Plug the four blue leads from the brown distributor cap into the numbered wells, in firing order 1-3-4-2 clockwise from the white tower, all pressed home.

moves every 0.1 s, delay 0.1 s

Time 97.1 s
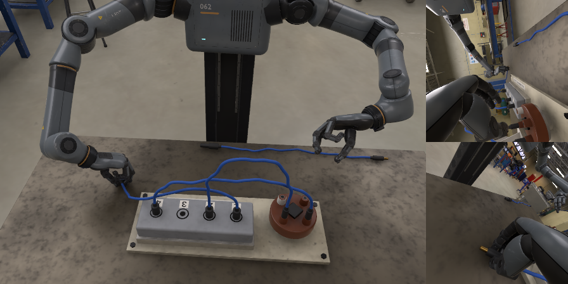C545 R432702419513598486590494544007t516532623i524556625m506556624r487540559e405617488 L581661408453549427587515453037t516480623i526427625m506427625r487460567e641632516

R503469499499501499500
R507464499497502499500r500501498
R520464497493503498500
R535469495489505497500
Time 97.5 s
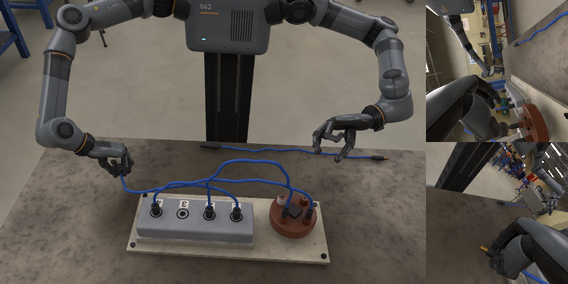C545 R434689418514597482591495542007t516532623i524556625m506556624r487542557e402611491 L581661408453549427587515453037t516480623i526427625m506427625r487460567e641632516

R546479493486506496500
R551488491485506496500e494494510
R553493491485506495500e497498505
R553493490484507495500
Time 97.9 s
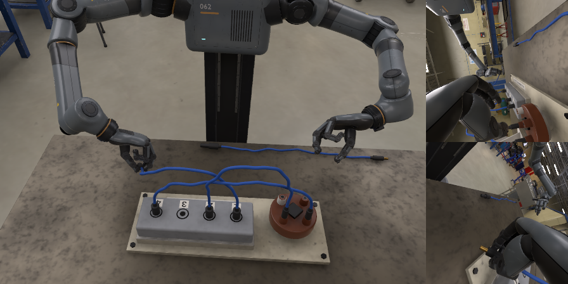C545 R455681414516591461594498534007t516532623i524556625m506556624r487542556e398606497 L581661408453549427587515453037t516480623i526427625m506427625r487460567e641632516

R552491490484506495500
R552488490483505494500
R551488491483505494500
R552487490483505495500
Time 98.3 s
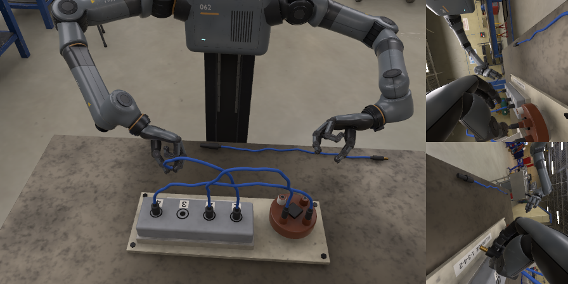C545 R477676409518578439596498526007t516532623i524556625m506555624r487542556e399608496 L581661408453549427587515453037t516480623i526427625m506427625r487460567e642632516

R552488489483505496500
R553489489484505496500
R553491489484504497500
R554493489484504498500
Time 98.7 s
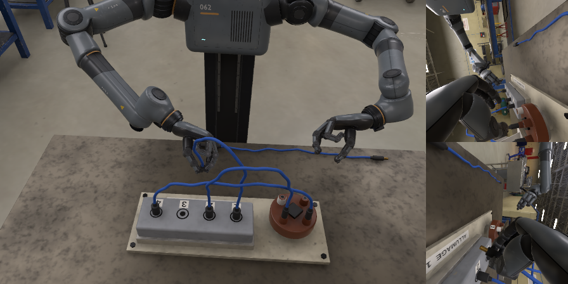C545 R499670404517560422598498519007t516532623i524556625m506555624r487542556e403613490 L581661408453549427587515453037t516480623i526427625m506427625r487460567e642632516

R554494489483504498500
R554494490483504498500
R553493492483504498500
R553491494482503498500
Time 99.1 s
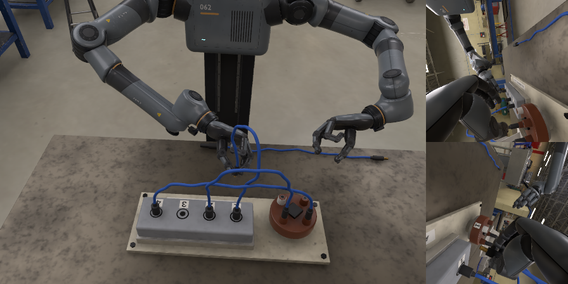C545 R522666398513539409599499514006t516533623i524556625m506555624r487542556e415618477 L581661408453549427587515454037t516480623i526427625m506427625r487460567e642632516

R552491492484502498500e541520480
R549493489487502498500t508537482m500485492r500501500e543518483
R539499484491501498500e538517488
R528506481495501499500
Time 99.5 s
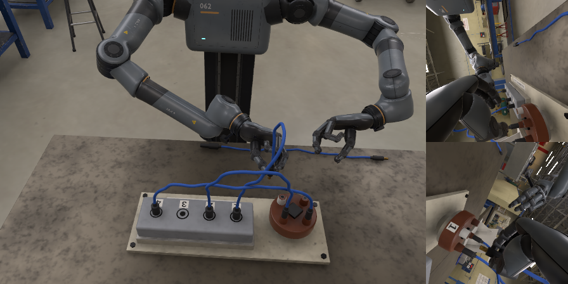C545 R544661394511518402599498511006t516533623i524556625m506555624r486542556e433626468 L581661408453549427587515454037t516480623i526427625m506427625r487460567e641631516

R518509480
R511509484499500500500
R504507491
hold
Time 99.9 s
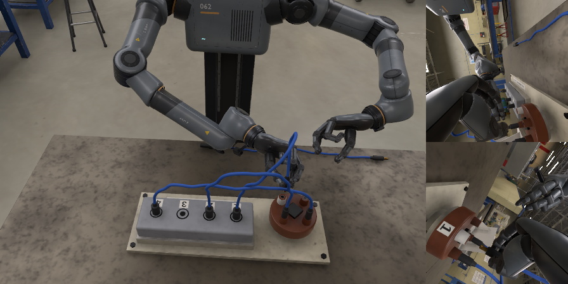C545 R550665386510515402600498510006t517533623i524556625m506555624r486543556e444632466 L581661408453549427587515454037t516480623i526427625m506427625r487460567e641632516

hold
R500500500
hold
hold
hold
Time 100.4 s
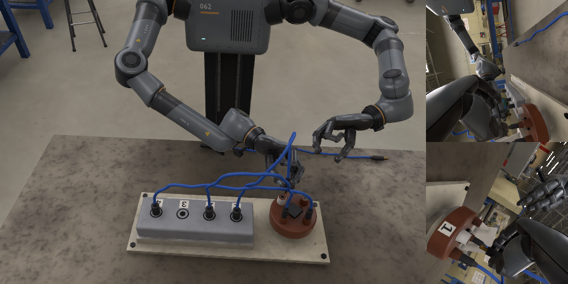C545 R551665386510515402599498510006t517533623i524556625m506555624r486543556e444633466 L581661408453549427587515453037t516480623i526427625m506427625r487460567e641632516

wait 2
R498505501504499499500
R496509501507499499500
R496510501507500499500
R498508501506500499500t506536482i498478489
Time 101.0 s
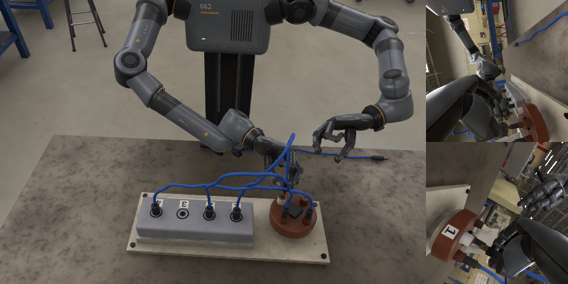C545 R550667386511520403599496510006t517533623i524556625m506555624r486543556e444633466 L581661408453549427587515453037t516480623i526427625m506427625r487460567e641632516

R500505500
hold
R500500500
hold
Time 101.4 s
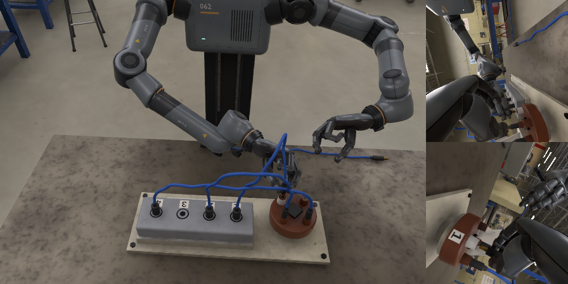C545 R549670386511525404599495510006t517533623i524556625m506555624r486543556e444633467 L581661408453549427587515453037t516480623i526427625m506427625r487460567e641632516

hold
hold
hold
hold
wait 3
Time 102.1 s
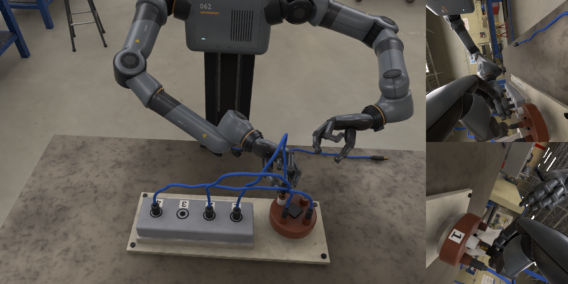C545 R549670386511524404599495510006t517533623i524556625m506555624r486543556e443633467 L581661408453549427587515453037t516480623i526427625m506427625r487460567e641632516

R500501501
R500503501
R500504500t506535483i498477489m500486493
R500504500
R500504500
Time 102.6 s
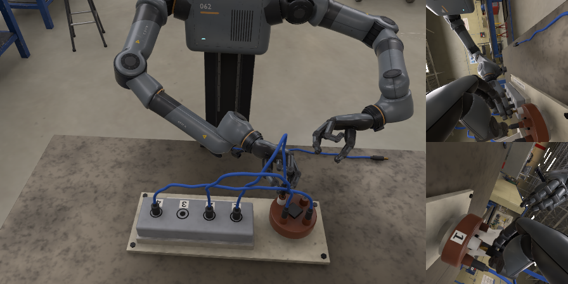C545 R549671387511524404599495510006t517533623i524556625m506555624r486543556e444634467 L581661408453549427587515453037t516480623i526427625m506427625r487460567e641632516

R500504500
R499505501
R499506500
R500500499500500500500
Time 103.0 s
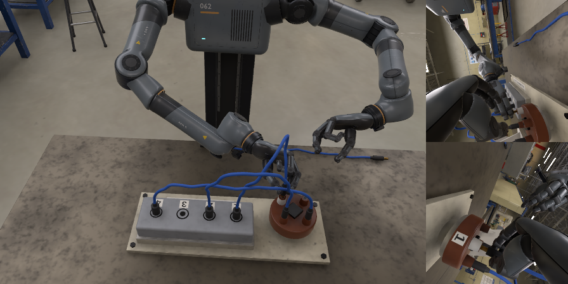C545 R549671387511524403599495510006t516534622i524557625m506555624r486543556e444635467 L581661409453549427587515453037t516480623i526427625m506427625r487460567e641632516

R499500500501500500500
hold
hold
hold
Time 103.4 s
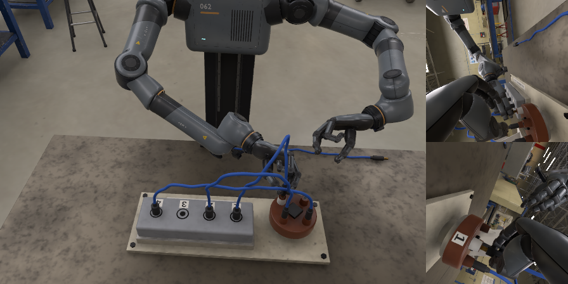C545 R549671387511524404599495510006t516534622i524557625m506555624r486543556e444635467 L581661408453549427587515453037t516480623i526427625m506427625r487460567e641632516

hold
hold
R499502500
R499504500
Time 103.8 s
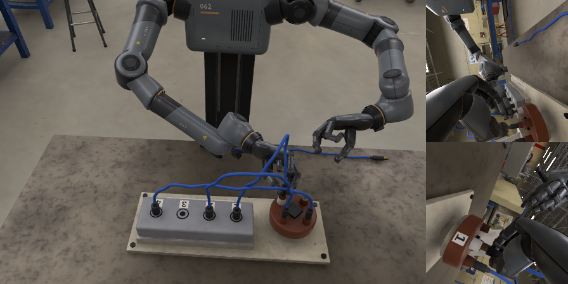C545 R549672387511524404599495510000t517538621i524555624m506553623r486543556e444635467 L581661408453549427587515453037t516480623i526427625m506427625r487460567e641632516

Rt504527486i498481491m500490494
hold
hold
hold
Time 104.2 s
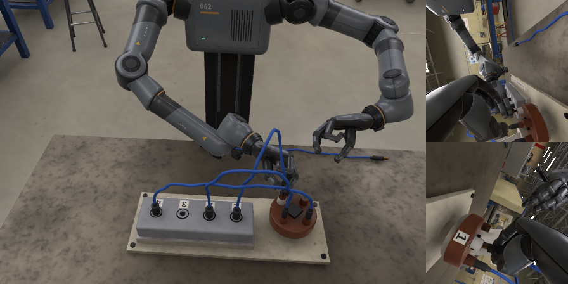C545 R549672386511524403599495510000t517542620i524554624m506546620r486543556e444636468 L581661408453549427587515453037t516480623i526427625m506427625r487460567e641632516

R500505503
R501507503
R501510503
R500511503
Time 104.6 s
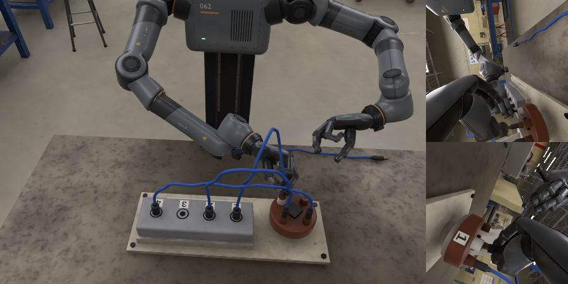C545 R549672386511523403599494510000t516542620i524554624m506546620r486543556e444637468 L581661408453549427587515453037t516480623i526427625m506427625r487460567e641632516

R500511503
R500511502502499501500t506528485i498479491m500491495
hold
hold
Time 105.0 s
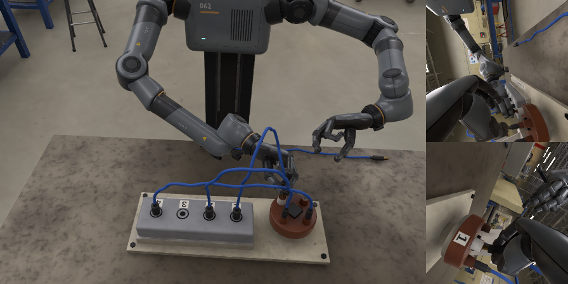C545 R549672386511523403599494510000t516542620i524554625m506546620r486543556e444637468 L581661409453549427587515453037t516480623i526427625m506427625r487460567e641632516

R499512501502500500500t506529485i498478490
R498514501503500499500
R498515501503499499500
R498517500
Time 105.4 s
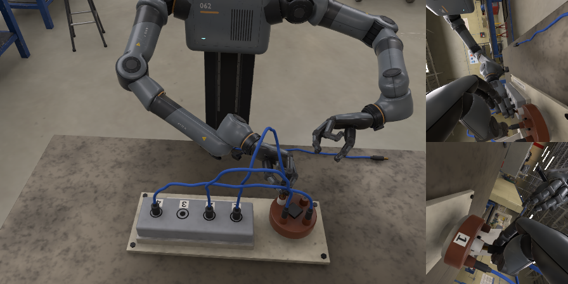C545 R549672387511524404599493510000t516542621i524554625m506546620r486543556e444638468 L581661409453549427587515453037t516480623i526427625m506427625r487460567e641632516

R499520501
R499521501502500501500
hold
hold
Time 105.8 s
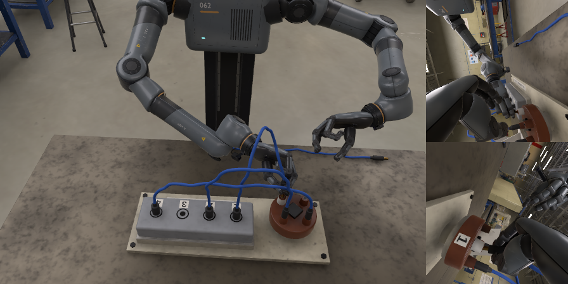C545 R549673387512523403599491510000t515542621i524554625m506546621r486543556e444640469 L581661409453549427587515453037t516480623i526427625m506427625r487460567e641632516

Rt506530484i498476489m500490494
R498519500503499501500
R497517499504499500500
R497518498504500500500
R497521498
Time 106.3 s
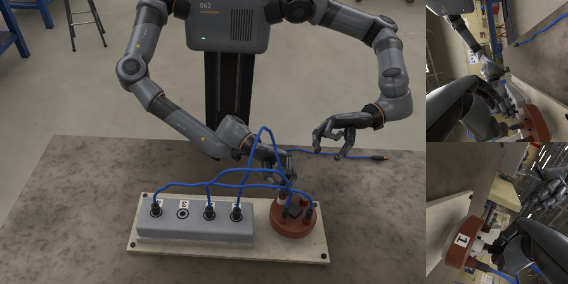C545 R549673387512525404599490510000t515542621i524555625m506546621r486543556e444640470 L581661409453549427587515453037t516480623i526427625m506427625r487460567e641632516

R498525499
R498528499
R498529499503499502500
R498529499
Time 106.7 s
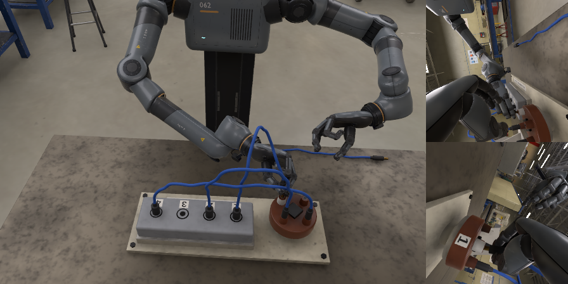C545 R549673386512524404599489510000t515542621i524555626m506546621r486543556e445642470 L581660410453549427587515453037t516480623i526427625m506427625r487460567e641632516

hold
hold
hold
R498518501
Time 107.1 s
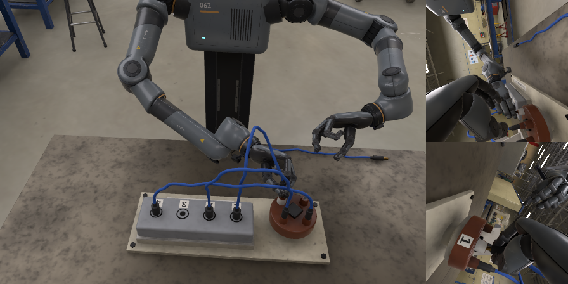C545 R549674386512525404599489510000t515542621i524555626m506546621r486543555e445643471 L581661410453549427587515453037t516480623i526427625m506427625r487460567e641632516

R498512501
R498505500
R498500501t506530484i498475489
R499500502
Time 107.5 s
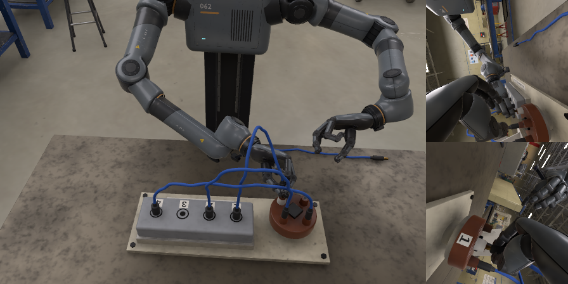C545 R548674386512527404599490510000t516542621i524555626m506545621r486543555e444641470 L581661408453549427587515453037t516480623i526427625m506427625r487460567e641632516

Rm500490494
R499501502t505531483i498474488
hold
R499501501502500500500
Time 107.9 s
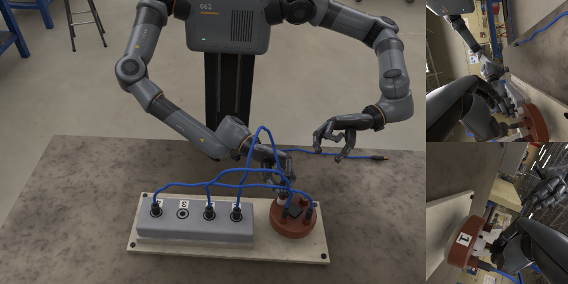C545 R548673386512527404599490510000t517542621i524556626m506544621r486543555e443640469 L581661408453549427587515453037t516480623i526427625m506427625r487460567e641632516

R500500499507500502500
R500499497513499504500
R501500496516499505500
R500500496516500505500
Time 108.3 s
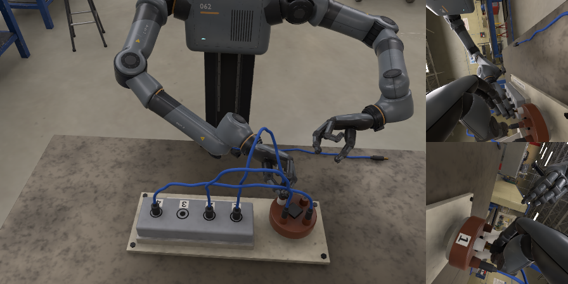C545 R549673385512539409599492509000t517542621i524555626m506544621r486543555e444633466 L581661408453549427587515453037t516480623i526427625m506427625r487460567e641632516

R499501498511501503500
R499503500
hold
hold
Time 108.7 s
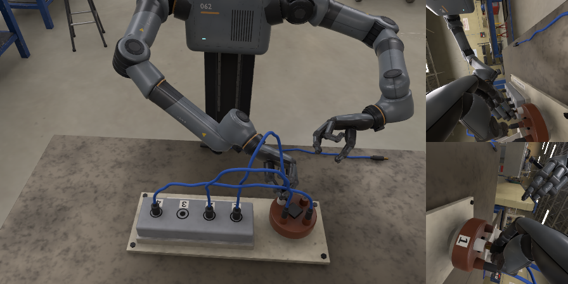C545 R549674384510550414600494508000t517542621i524555626m506544621r486543555e447621462 L581661408453549427587515453037t516480623i526427625m506427625r487460567e641632516

hold
hold
R499504501
R499506501
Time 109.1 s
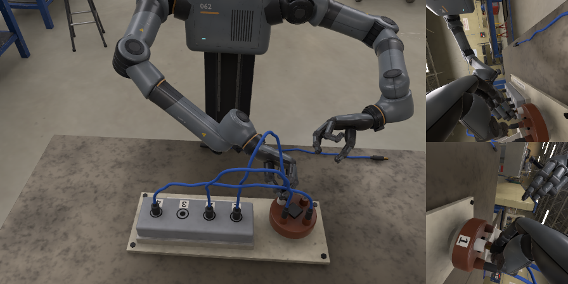C545 R549674384509550414600494508000t517542621i524555626m506544621r486543555e447621462 L581661408453549427587515453037t516480623i526427625m506427625r487460567e641632516

R500507501
R499507500
R499505501
hold
